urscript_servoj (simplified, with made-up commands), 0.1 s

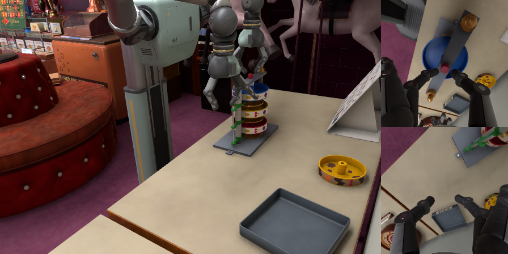R joints 134 46 -134 106 -74 26 83, 513 -318 1047, -1 0 -100, 51 86 -1, 41, tips 0 -30 145, 23 102 129, 0 29 147, -23 98 133. L joints 126 4 -110 98 -67 33 24, 471 -42 1075, 0 -1 -100, 94 34 -1, 23, tips 0 22 145, 23 -100 132, 0 -19 147, -23 -98 133. Torso joints 731. Base. Camera 942 -1075 1385, -54 73 -43, 82 57 -6
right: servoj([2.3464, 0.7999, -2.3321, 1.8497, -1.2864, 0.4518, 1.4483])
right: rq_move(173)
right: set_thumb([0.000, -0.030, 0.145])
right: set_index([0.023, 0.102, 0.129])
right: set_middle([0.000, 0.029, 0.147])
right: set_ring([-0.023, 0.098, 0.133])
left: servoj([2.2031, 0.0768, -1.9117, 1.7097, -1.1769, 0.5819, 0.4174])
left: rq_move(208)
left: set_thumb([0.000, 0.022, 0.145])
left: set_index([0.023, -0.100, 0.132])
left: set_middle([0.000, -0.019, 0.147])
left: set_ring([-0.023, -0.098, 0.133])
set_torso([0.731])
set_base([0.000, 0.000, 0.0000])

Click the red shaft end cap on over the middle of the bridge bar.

right: rq_move(172)
right: set_thumb([0.000, -0.030, 0.144])
right: set_middle([0.000, 0.029, 0.146])
right: set_ring([-0.023, 0.102, 0.129])
left: servoj([2.2037, 0.0811, -1.9123, 1.7125, -1.1775, 0.5815, 0.4156])
left: rq_move(227)
left: set_thumb([0.000, 0.017, 0.145])
left: set_index([0.023, -0.103, 0.129])
left: set_middle([0.000, -0.013, 0.147])
left: set_ring([-0.023, -0.102, 0.129])
